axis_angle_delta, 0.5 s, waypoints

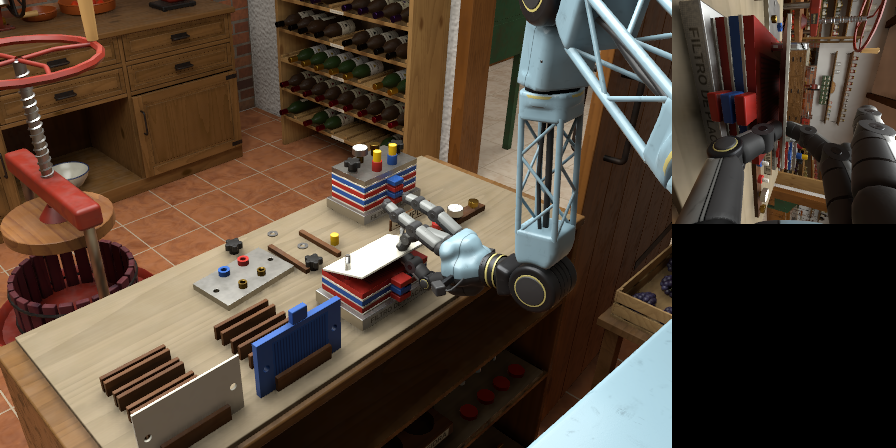R 704 -225 123, 97 10 -22, 22 0 97, 0, tips 0 -12 174, 30 103 174, 0 8 177, -30 95 176. Base. Camera -8 564 810, 65 -56 -51, -66 -75 -1

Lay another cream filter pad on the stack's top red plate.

position: 0.0 0.1 0.2; rotation: -0.31 0.53 -0.79 2.3; thumb: 0.0 -0.1 0.0; index: 0.0 0.1 0.0; middle: 0.0 0.1 0.0; ring: 0.0 0.0 0.0
base: 0.0 0.0 0.0
